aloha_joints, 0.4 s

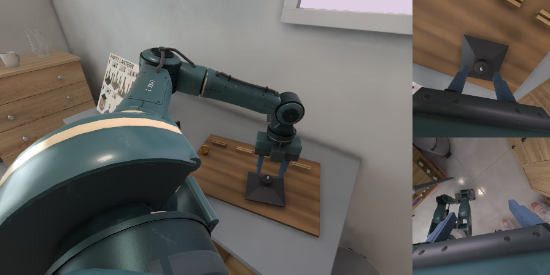R joints 169 83 -131 125 -59 115 -134, 270 -353 1142, 0 0 -100, 0 -100 0, 110. L joints 102 70 -115 106 90 -76 84, 418 367 894, -1 1 -100, 76 -65 -1, 52. Torso joints 386. Base. Head 64 37. Camera 68 78 1329, 35 72 -60, 90 -44 0
[1.774, 1.226, -2.009, 1.847, 1.572, -1.328, 1.468, 0.47, 2.957, 1.442, -2.290, 2.186, -1.036, 2.010, -2.335, 1.00, 0.386, 0.000, 0.000, 0.000, 1.111, 0.644]

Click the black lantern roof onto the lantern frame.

[1.732, 1.215, -2.017, 1.830, 1.552, -1.283, 1.476, 0.47, 2.957, 1.440, -2.289, 2.185, -1.035, 2.010, -2.335, 1.00, 0.387, 0.000, 0.000, 0.000, 1.110, 0.644]
